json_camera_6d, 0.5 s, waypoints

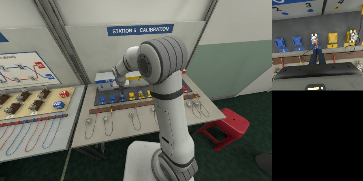R -108 20 729, -1 63 78, 99 -12 12, 6. Base. Head 5 46. Camera 637, 0 -69 -72
{"arm": {"position": [-0.108, 0.020, 0.729], "rotation": [-0.170, -0.767, 0.619, 0.985, -0.123, 0.119], "gripper": 0.006}, "base": [0.000, 0.000, 0.000], "head": [0.089, 0.808]}

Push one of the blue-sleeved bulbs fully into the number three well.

{"arm": {"position": [-0.131, -0.014, 0.796], "rotation": [-0.182, -0.766, 0.616, 0.983, -0.132, 0.127], "gripper": 0.000}, "base": [0.000, 0.000, 0.001], "head": [0.089, 0.808]}
